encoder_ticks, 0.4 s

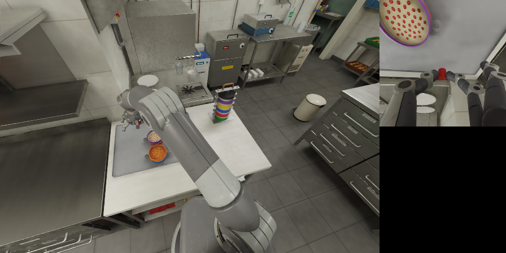R joints -44 52 -5 73 -13 42 -75, 652 492 973, 31 16 -94, -32 95 6, 15, tips 0 -21 175, 30 95 176, 0 17 177, -30 95 176. Torso joints 824. Base. Camera 17 156 1688, 64 -1 -77, -1 -100 0
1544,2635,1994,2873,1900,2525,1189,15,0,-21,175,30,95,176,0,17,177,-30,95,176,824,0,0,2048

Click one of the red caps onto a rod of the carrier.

1592,2549,1971,2955,1899,2538,1212,0,0,0,166,30,94,176,0,-14,162,-30,94,177,824,0,0,2048
